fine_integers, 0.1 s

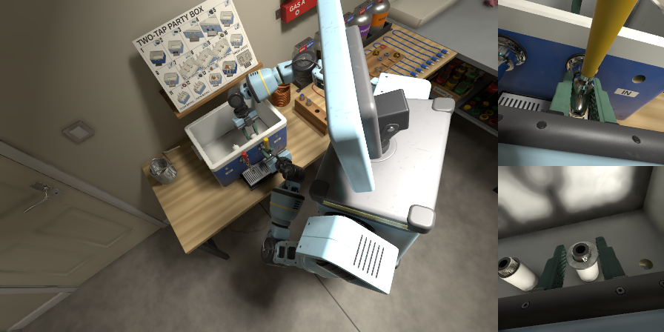R 515 -156 159, -33 19 -92, -49 -87 -1, 40. L 410 -98 163, 82 -46 -36, -49 -87 -1, 23. Base. Camera 102 373 1079, 33 -35 -87, -88 -44 -16
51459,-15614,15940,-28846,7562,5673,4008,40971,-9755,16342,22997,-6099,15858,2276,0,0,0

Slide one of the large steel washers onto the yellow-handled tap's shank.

51455,-15627,15931,-28847,7564,5681,85,40974,-9765,16339,22979,-6112,15867,0,-9,-10,-1
